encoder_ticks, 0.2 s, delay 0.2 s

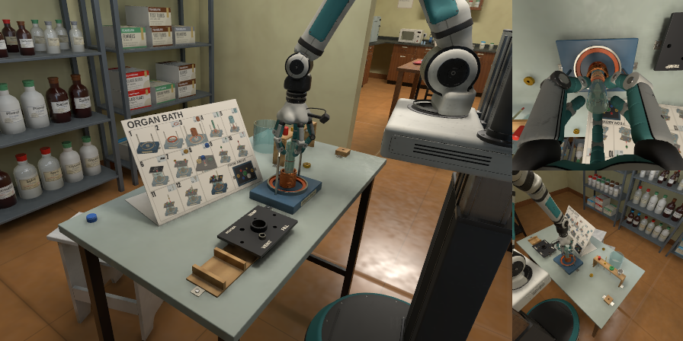R joints -8 20 133 0 27 -18, 434 54 164, 0 0 -100, 90 45 0, 45, tips 0 -30 147, 29 -9 147, 18 25 146, -18 25 146, -28 -9 146. Torso joints 771. Base. Camera 119 1001 552, 37 -82 -43, -90 -43 5
1955,2272,3562,2046,2357,1842,45,0,-30,147,29,-9,147,18,25,146,-18,25,146,-28,-9,146,771,0,0,2048

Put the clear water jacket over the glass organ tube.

1959,2176,3558,2046,2456,1843,53,0,-36,147,34,-11,147,21,29,146,-21,29,146,-34,-11,146,771,0,0,2048
